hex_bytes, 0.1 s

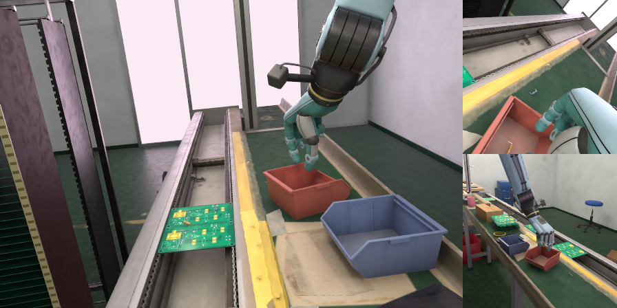R 113 216 613, 0 100 0, -34 0 94, 17, tips 15 24 124, 15 69 125, 6 43 74, -10 40 66, -22 39 59. Camera 302, -3 30 95, 100 10 0

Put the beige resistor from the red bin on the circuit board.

81E80683F800800800D2C800800800800800800800800800800800800800800800
